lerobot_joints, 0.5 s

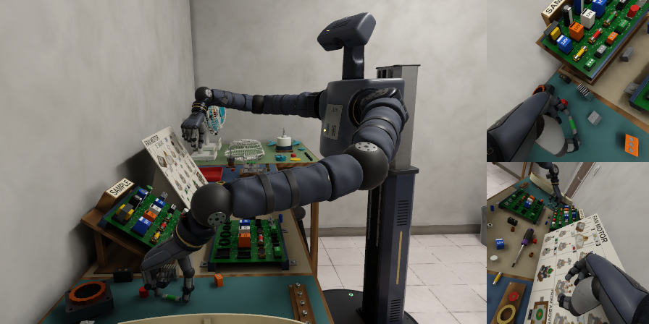R joints 89 54 -79 90 105 -66 -26, 580 -219 192, 0 0 -100, 50 87 0, 16, tips 15 25 124, 15 68 125, 6 44 74, -10 40 66, -21 39 60. L joints 63 53 -61 49 98 -55 -43, 656 474 18, 0 1 -100, -89 46 0, 30, tips 15 -16 124, 15 -77 126, 6 -43 75, -10 -40 66, -21 -39 59. Torso joints 634. Base. Camera 594 1065 401, -15 -97 -21, -99 16 -3
{"right_j1.pos": 88.9, "right_j2.pos": 53.9, "right_j3.pos": -79.3, "right_j4.pos": 89.8, "right_j5.pos": 105.0, "right_j6.pos": -66.0, "right_j7.pos": -26.2, "right_grip.pos": 17, "right_thumb_x.pos": 15.0, "right_thumb_y.pos": 24.7, "right_thumb_z.pos": 123.9, "right_index_x.pos": 15.3, "right_index_y.pos": 68.4, "right_index_z.pos": 125.3, "right_middle_x.pos": 6.4, "right_middle_y.pos": 43.5, "right_middle_z.pos": 74.1, "right_ring_x.pos": -9.8, "right_ring_y.pos": 39.9, "right_ring_z.pos": 66.0, "right_little_x.pos": -21.4, "right_little_y.pos": 38.7, "right_little_z.pos": 59.6, "left_j1.pos": 63.3, "left_j2.pos": 52.8, "left_j3.pos": -61.3, "left_j4.pos": 48.9, "left_j5.pos": 97.7, "left_j6.pos": -55.1, "left_j7.pos": -43.3, "left_grip.pos": 31, "left_thumb_x.pos": 15.1, "left_thumb_y.pos": -15.5, "left_thumb_z.pos": 124.3, "left_index_x.pos": 15.3, "left_index_y.pos": -77.5, "left_index_z.pos": 125.7, "left_middle_x.pos": 6.5, "left_middle_y.pos": -43.2, "left_middle_z.pos": 74.5, "left_ring_x.pos": -9.8, "left_ring_y.pos": -40.2, "left_ring_z.pos": 65.9, "left_little_x.pos": -20.9, "left_little_y.pos": -39.5, "left_little_z.pos": 59.3, "t1.pos": 634.1, "forward.pos": 0.0, "left.pos": 0.0, "turn_left.pos": 0.0}

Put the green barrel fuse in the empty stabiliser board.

{"right_j1.pos": 88.9, "right_j2.pos": 53.9, "right_j3.pos": -79.3, "right_j4.pos": 89.7, "right_j5.pos": 105.0, "right_j6.pos": -66.0, "right_j7.pos": -26.2, "right_grip.pos": 17, "right_thumb_x.pos": 15.7, "right_thumb_y.pos": 24.8, "right_thumb_z.pos": 123.9, "right_index_x.pos": 15.2, "right_index_y.pos": 68.1, "right_index_z.pos": 125.2, "right_middle_x.pos": 6.3, "right_middle_y.pos": 43.7, "right_middle_z.pos": 74.0, "right_ring_x.pos": -9.8, "right_ring_y.pos": 39.9, "right_ring_z.pos": 65.9, "right_little_x.pos": -21.2, "right_little_y.pos": 38.6, "right_little_z.pos": 59.7, "left_j1.pos": 62.8, "left_j2.pos": 52.5, "left_j3.pos": -61.1, "left_j4.pos": 48.6, "left_j5.pos": 97.8, "left_j6.pos": -54.7, "left_j7.pos": -43.6, "left_grip.pos": 23, "left_thumb_x.pos": 15.1, "left_thumb_y.pos": -20.5, "left_thumb_z.pos": 124.3, "left_index_x.pos": 15.2, "left_index_y.pos": -72.4, "left_index_z.pos": 125.6, "left_middle_x.pos": 6.4, "left_middle_y.pos": -43.3, "left_middle_z.pos": 74.2, "left_ring_x.pos": -9.9, "left_ring_y.pos": -40.8, "left_ring_z.pos": 65.1, "left_little_x.pos": -20.8, "left_little_y.pos": -39.6, "left_little_z.pos": 58.8, "t1.pos": 634.1, "forward.pos": 0.0, "left.pos": 0.0, "turn_left.pos": 0.0}
